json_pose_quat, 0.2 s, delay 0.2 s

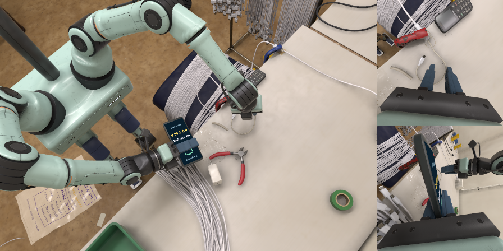R 405 156 107, 27 90 -34, 28 26 92, 13. L 453 380 63, -4 26 -96, 76 64 14, 28. Camera 690 -8 986, -35 21 -91, 71 69 -12
{"right": {"position": [0.405, 0.156, 0.107], "rotation": [0.028, 0.193, 0.795, 0.575], "gripper": 0.013}, "left": {"position": [0.453, 0.380, 0.063], "rotation": [0.076, -0.411, -0.902, -0.112], "gripper": 0.028}}

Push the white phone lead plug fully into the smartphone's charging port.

{"right": {"rotation": [0.028, 0.194, 0.795, 0.575], "gripper": 0.000}, "left": {"position": [0.423, 0.352, 0.071], "rotation": [0.193, -0.549, -0.800, -0.148]}}
